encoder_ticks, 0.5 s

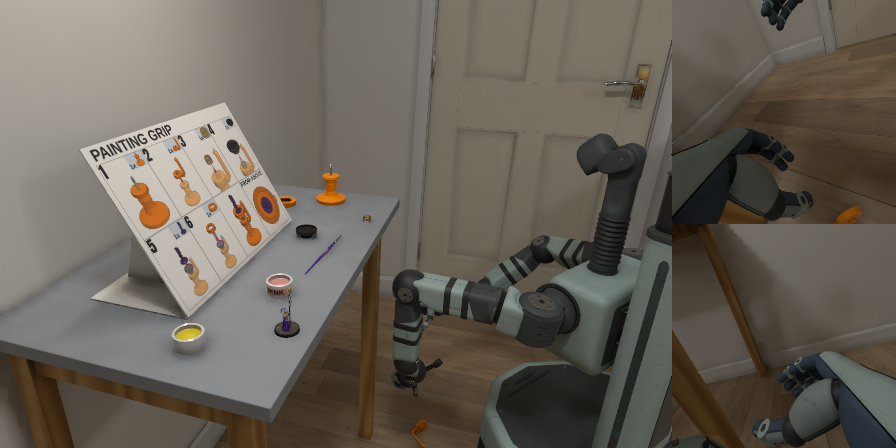R joints 80 12 53 75 -20 1 -16, 526 141 307, -25 87 -43, 96 27 -1, 48, tips 13 9 105, 18 70 106, 3 70 105, -10 70 102. L joints 98 29 -6 106 -39 27 -34, 422 246 169, -5 -37 -93, -100 0 6, 35, tips 13 -13 105, 20 -62 105, 5 -61 105, -9 -33 55. Torso joints 176. Base. Camera -467 1133 1258, 76 -52 -40, -56 -83 0
2960,2184,2654,2906,1824,2054,1868,48,13,9,105,18,70,106,3,70,105,-10,70,102,3164,2382,1981,3251,1606,2353,1660,35,13,-13,105,20,-62,105,5,-61,105,-9,-33,55,176,0,0,2048

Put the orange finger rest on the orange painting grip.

2959,2184,2655,2904,1823,2052,1868,48,13,9,105,18,70,105,3,69,105,-10,71,102,2900,2395,2052,3014,1478,2303,1600,32,13,-17,105,20,-61,105,5,-61,105,-9,-33,56,176,0,0,2048
